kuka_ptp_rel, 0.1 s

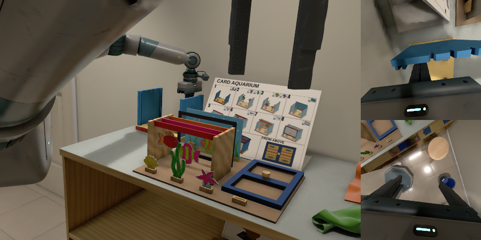R joints 145 63 -106 111 -54 112 -128, 419 -385 384, 0 -1 -100, 0 -100 1, 128. L joints 109 52 -123 71 -73 77 -42, 681 507 72, 0 0 -100, -83 -56 0, 2. Torso joints 605. Base. Camera 174 -728 423, 34 90 -26, 94 -34 5

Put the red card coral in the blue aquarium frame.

L: PTP_REL {A1 0.48, A2 -0.20, A3 -0.98, A4 0.04, A5 0.54, A6 -0.46, A7 -0.10}
L: GRIP(2.6)
